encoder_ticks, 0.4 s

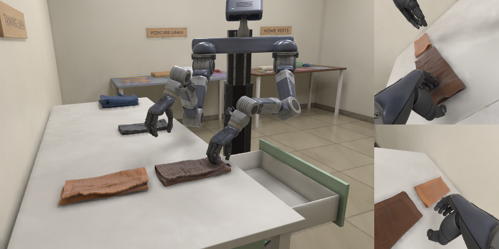R joints 16 45 -2 90 -18 -102 24, 553 -387 952, 0 0 -100, 67 -74 0, 50, tips 15 14 124, 21 79 126, 4 79 125, -12 79 122, -28 82 110. L joints -13 56 -41 53 48 -65 -25, 548 -160 832, 0 0 -100, -38 92 0, 50, tips 15 -14 124, 21 -79 125, 4 -79 125, -12 -80 122, -27 -81 109. Torso joints 539. Base. Camera 1637 -246 1301, -96 -4 -28, -3 100 -3
2234,2561,2025,3075,1841,883,2321,50,15,14,124,21,79,126,4,79,125,-12,79,122,-28,82,110,1895,2683,1584,2645,2590,1311,1767,50,15,-14,124,21,-79,125,4,-79,125,-12,-80,122,-27,-81,109,539,0,0,2048

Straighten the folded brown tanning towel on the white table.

2234,2561,2025,3075,1841,883,2321,50,15,14,124,21,80,126,4,79,125,-12,79,122,-28,82,109,1895,2703,1589,2661,2591,1282,1782,50,15,-14,124,21,-79,125,4,-79,125,-12,-81,121,-27,-82,109,539,0,0,2048
